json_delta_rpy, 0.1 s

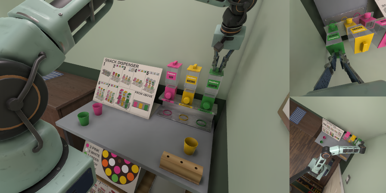R 685 -292 334, 51 0 -86, 0 100 0, 13. Base. Camera -32 -270 506, 80 37 -48, 45 -89 5

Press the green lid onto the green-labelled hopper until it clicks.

{"arm": {"position": {"x": -0.3, "y": 0.4, "z": -0.4}, "rotation": {"roll": 0.2, "pitch": 0.0, "yaw": 0.0}, "grip": 0.20}}
